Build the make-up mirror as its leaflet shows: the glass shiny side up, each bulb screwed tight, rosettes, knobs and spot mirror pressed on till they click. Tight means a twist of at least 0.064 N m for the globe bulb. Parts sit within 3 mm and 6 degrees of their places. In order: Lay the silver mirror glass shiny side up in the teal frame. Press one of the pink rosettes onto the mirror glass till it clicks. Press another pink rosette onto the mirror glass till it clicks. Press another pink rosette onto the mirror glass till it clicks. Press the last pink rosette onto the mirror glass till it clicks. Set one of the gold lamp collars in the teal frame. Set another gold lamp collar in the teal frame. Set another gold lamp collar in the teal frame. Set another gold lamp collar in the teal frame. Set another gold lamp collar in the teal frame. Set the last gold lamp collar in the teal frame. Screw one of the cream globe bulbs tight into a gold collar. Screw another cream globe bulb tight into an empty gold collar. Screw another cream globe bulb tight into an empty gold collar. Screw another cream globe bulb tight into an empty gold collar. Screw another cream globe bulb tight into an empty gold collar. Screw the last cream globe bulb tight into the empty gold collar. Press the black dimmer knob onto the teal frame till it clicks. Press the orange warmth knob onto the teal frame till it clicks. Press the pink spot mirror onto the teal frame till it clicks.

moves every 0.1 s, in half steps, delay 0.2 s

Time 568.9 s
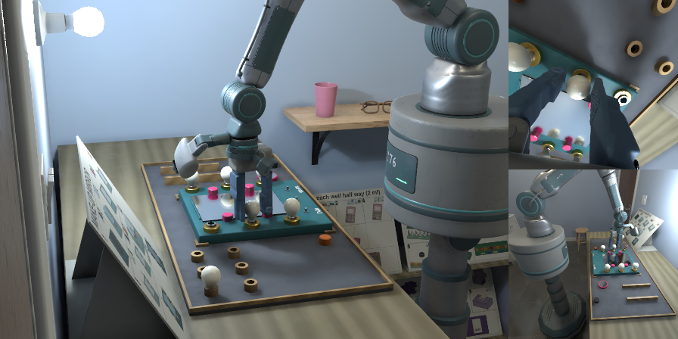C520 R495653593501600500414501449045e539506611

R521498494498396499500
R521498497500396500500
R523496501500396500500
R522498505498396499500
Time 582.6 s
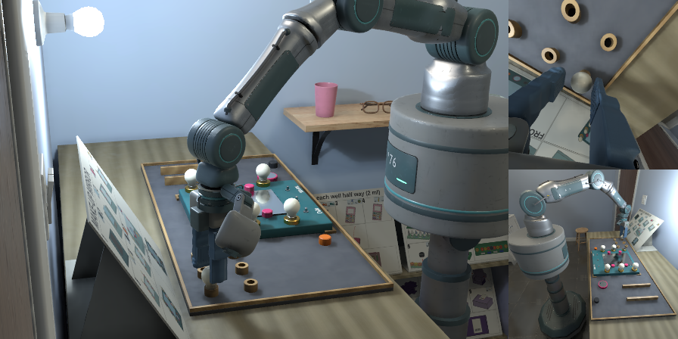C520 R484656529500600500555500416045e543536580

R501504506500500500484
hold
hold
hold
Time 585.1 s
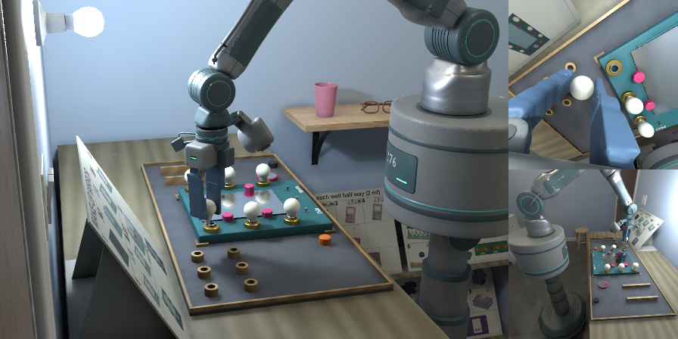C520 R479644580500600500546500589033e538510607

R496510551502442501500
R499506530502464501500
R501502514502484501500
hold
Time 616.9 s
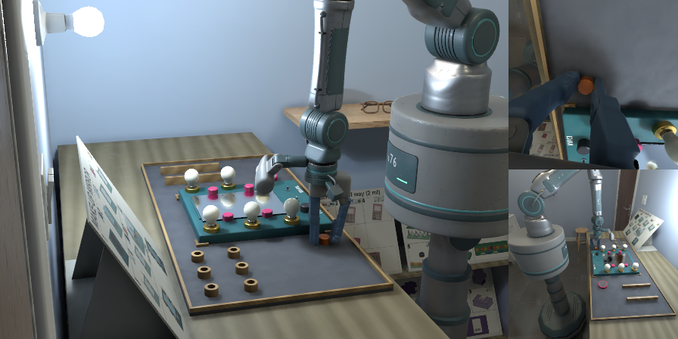C520 R535664588500600500400500498024e547506596

R503420503
R500408513500498500500
R494414529500494500500
R487432554501490498500
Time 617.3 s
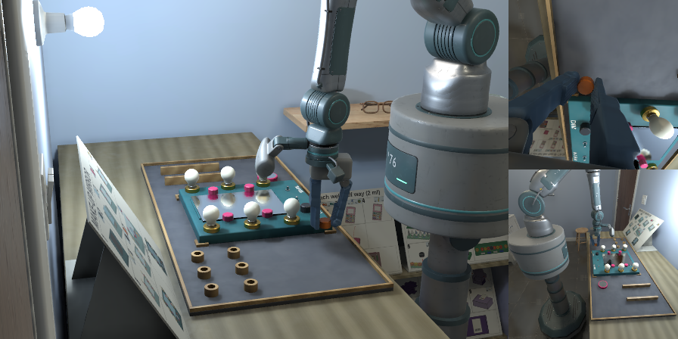C520 R535652588500600500400500498024e553497599

R481454580501486498500
R475472596500484500500
R475482606500482500500
R473490608502480501500
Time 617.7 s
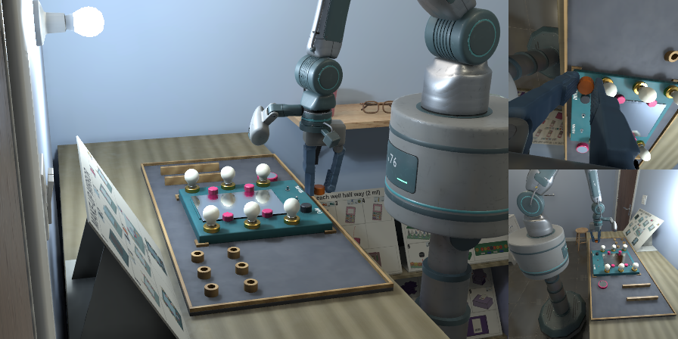C520 R532640601500600500401500489024e558485612

R475496609503480500500
R473502608503480500500
R473508608502480501500
R476516605502482501500
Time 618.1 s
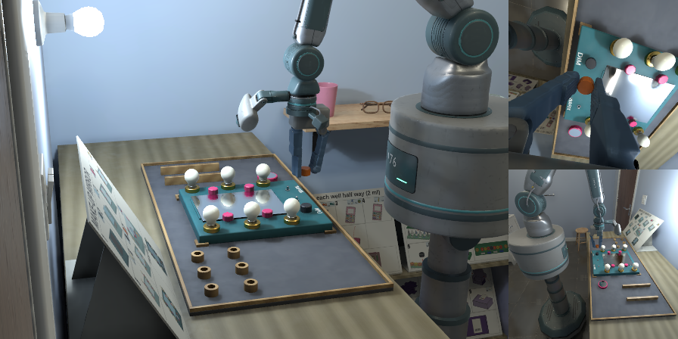C520 R526638623501600499403500474024e555483628

R478526596503484503500
R483538574503486503500
R490552546503490500500
R495554522
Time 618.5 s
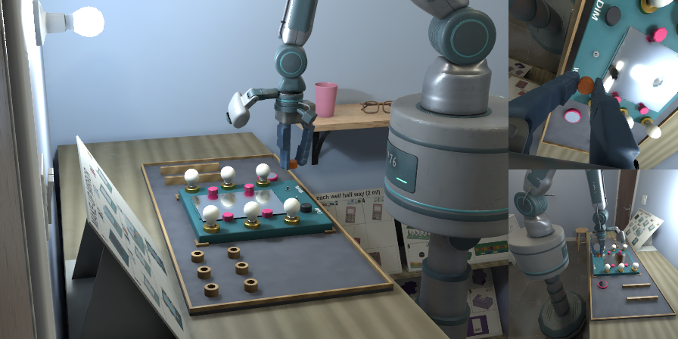C520 R521643644500600499408500462024e549486644

R499542507
R502524501
R503508500
hold
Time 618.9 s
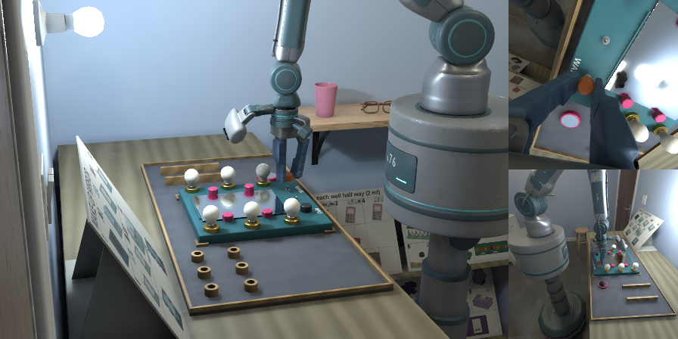C520 R519653649501600500409501459024e540495648

hold
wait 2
R503498497
hold
hold
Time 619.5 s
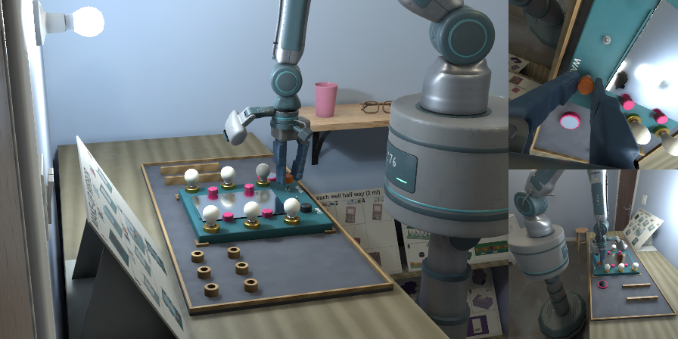C520 R519653649500600500409500459024e539496648

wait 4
R501500498
R501504498
R503508497
R503510497
R503510497
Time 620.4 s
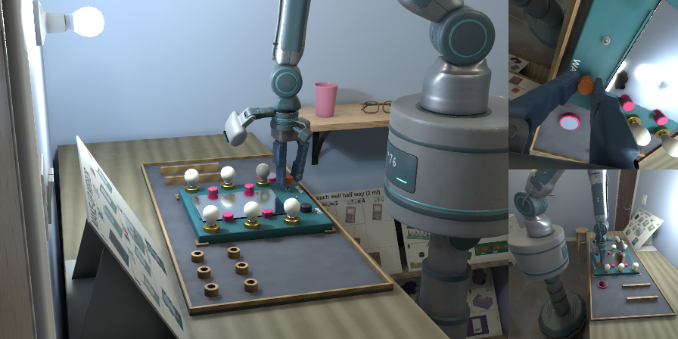C520 R519654649500600500409500459024e539497648

R503510500
R503508500499500502500
R501510498499500502500
R503508500
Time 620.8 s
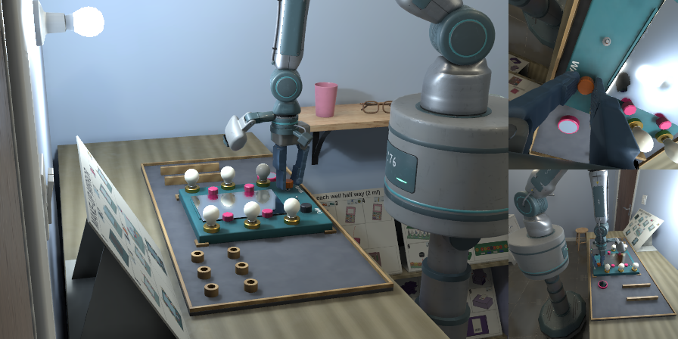C520 R519657649501600500409501459024e537499648

R503510500
R503514500
R503518500
R500498500
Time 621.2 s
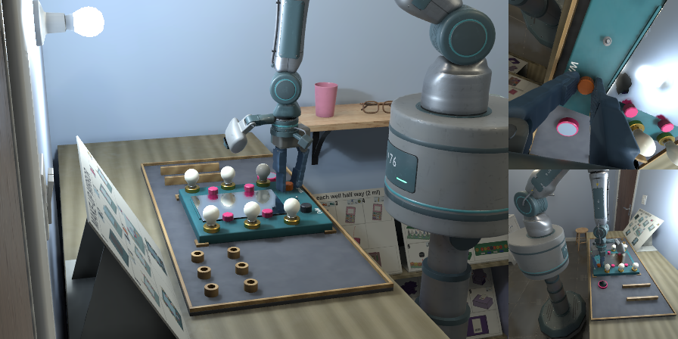C520 R519658648500600500409500459024e536500648

hold
hold
hold
hold
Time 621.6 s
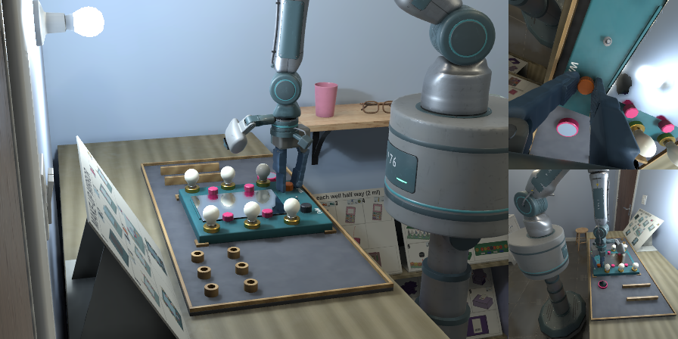C520 R519658648501600500409500459024e536500648

hold
R501498498500500500510
hold
hold
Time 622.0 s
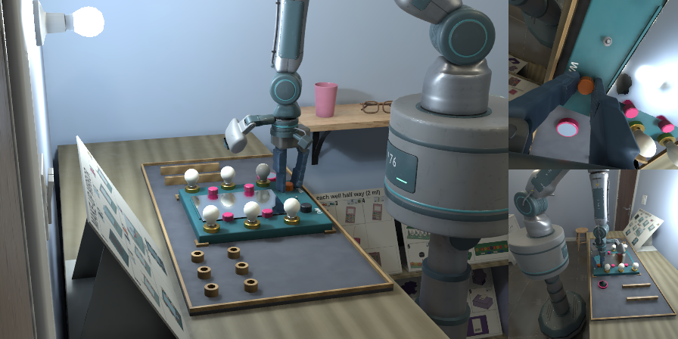C520 R519658648500600500409500459024e536500648

hold
hold
hold
R498496499
R497486497
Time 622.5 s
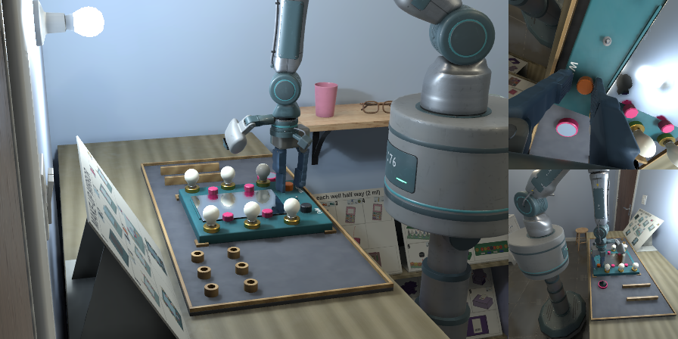C520 R519658648501600500409500459034e536500648

R500472497
R502450501499498502500
R499428507499494502529
R492428525499480504500
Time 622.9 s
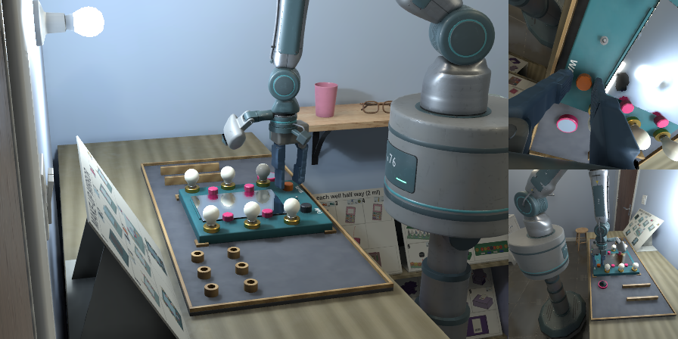C520 R519654648500600499409500459034e538498648

R485442547499460504500
R477464569499444504500
R470484587499432502500
R470504589500430500500
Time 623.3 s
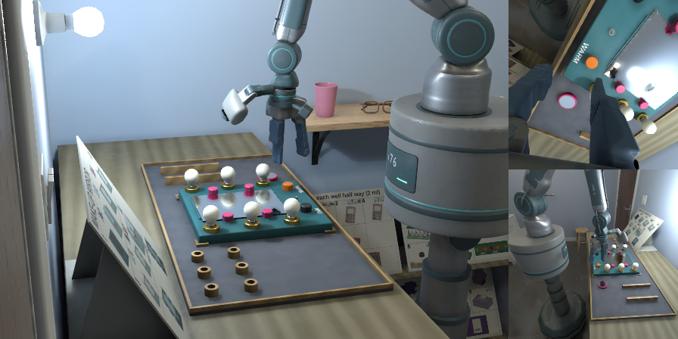C520 R516641656498600498420497440063e548487652

R475520581502436501500
R483536558502452501500
R492550532502472501500
R497552513503486500500
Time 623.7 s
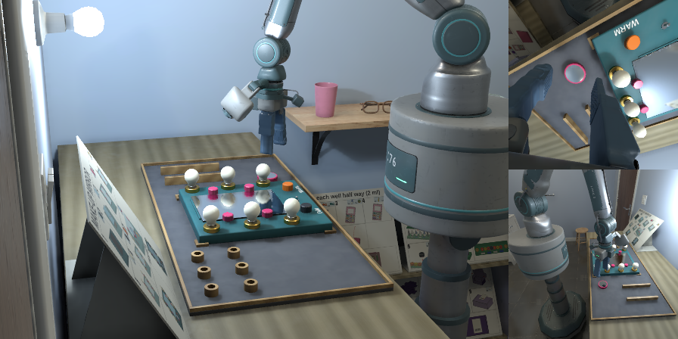C520 R509643674498600496458495410063e547490664

R502540504
R503522500
hold
hold
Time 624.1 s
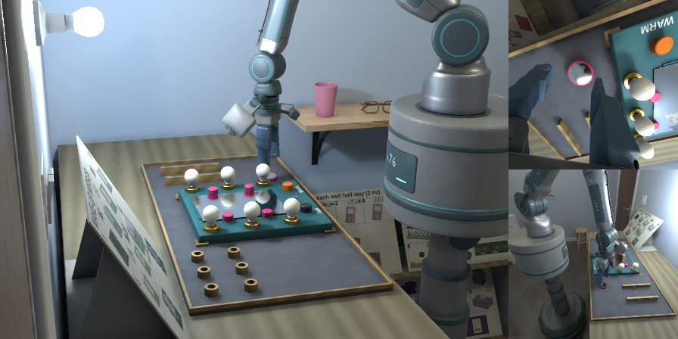C520 R508653677499600497467496406063e541499669

R503498497
R503506497
R501516496
R501528496
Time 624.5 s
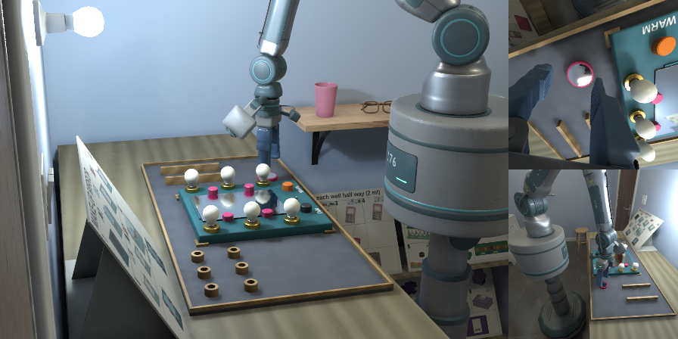C520 R508654677499600497466497406063e540500669

R501538496
R501538496
R503532497
R504520498
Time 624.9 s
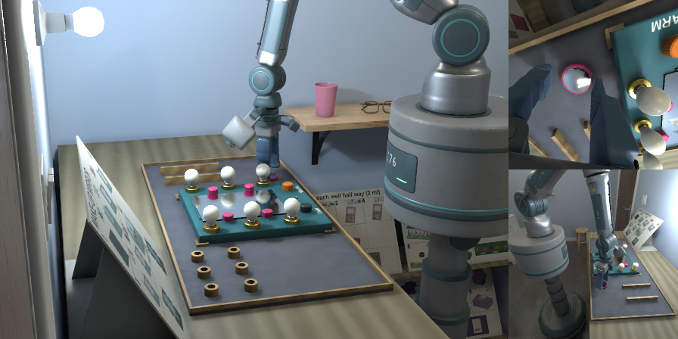C520 R508661676499600497466497406063e536505670

R503510500
R501508498
R501508498500500500481
hold
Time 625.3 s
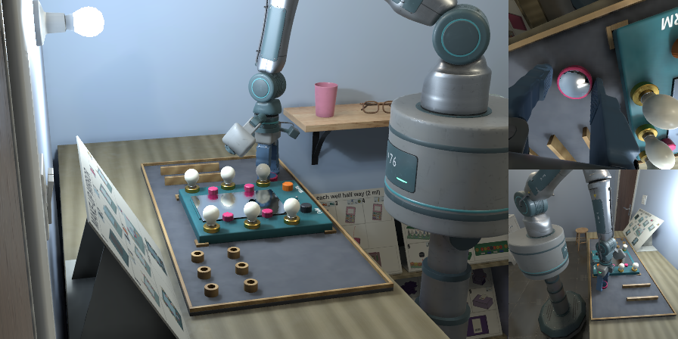C520 R508664676499600497466496406063e534509670

hold
hold
hold
hold
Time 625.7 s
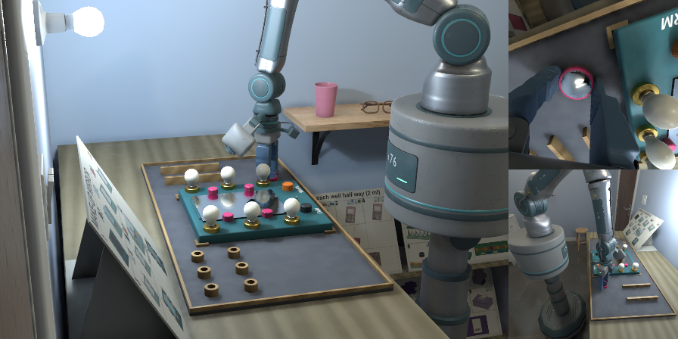C520 R508664676499600497466497406052e534509670

R501506498
R501494498
R501474498
R504442498
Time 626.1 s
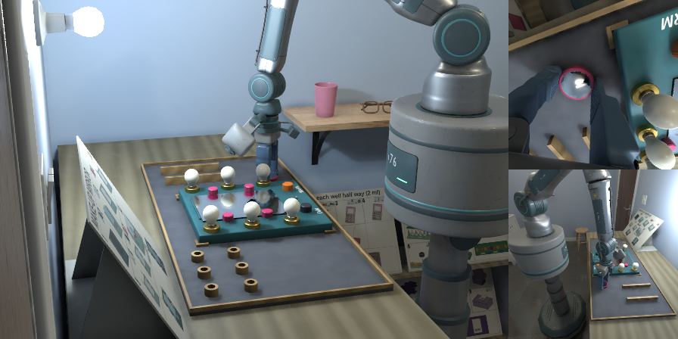C520 R508664676499600497466497406051e534509670

R505418497
R509412489500494500500
R513418477501486498500
R521438455501470498500
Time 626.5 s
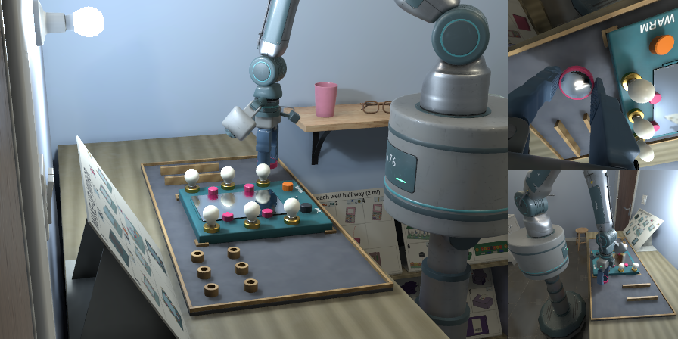C520 R508652675498600497467496406051e540500668

R531458435501454498500
R541476419498444499500
R546486413498440499500
R547494412498438499500
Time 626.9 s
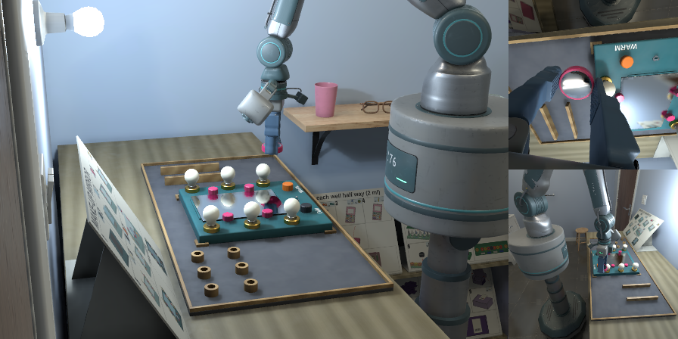C520 R513640665499600498493498400051e548488660

R545498410498436499500
R544504412498436499500
R544510412498438499500
R541520419498444499500
